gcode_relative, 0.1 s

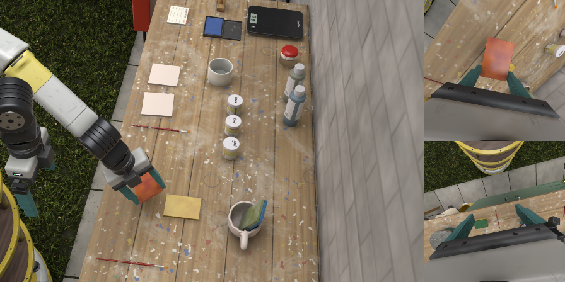R 506 -84 295, 0 0 -100, 0 100 0, 110. L 709 60 103, 38 11 -92, 79 49 38, 69. Camera 861 -637 1211, 0 63 -78, 99 10 7

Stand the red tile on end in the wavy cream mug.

T2 G91 G1 X16.7 Y-2.4 Z6.2 A-2.3 B-2.5 C1.8 S59.7
